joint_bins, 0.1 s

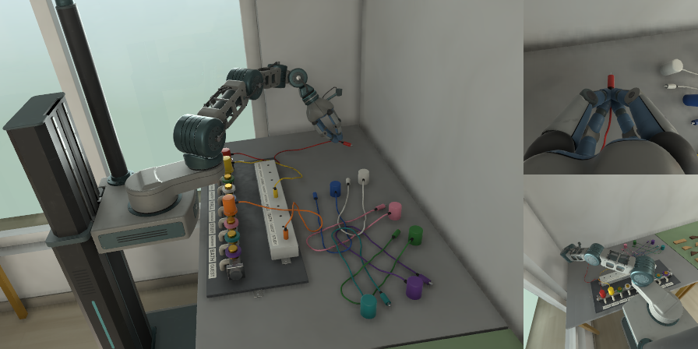R joints -13 -39 69 43 59 49 149, 702 314 72, 46 -32 -83, -80 -55 -23, 2, tips 0 -9 161, 10 0 160, 0 12 161, -11 0 161. Torso joints 583. Base. Camera 291 -1046 782, 7 85 -52, 98 -14 -10

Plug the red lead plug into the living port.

129 127 126 129 129 128 127 0 128 128 128 128 128 128 128 128 128 128 128 128 128 128 128 128
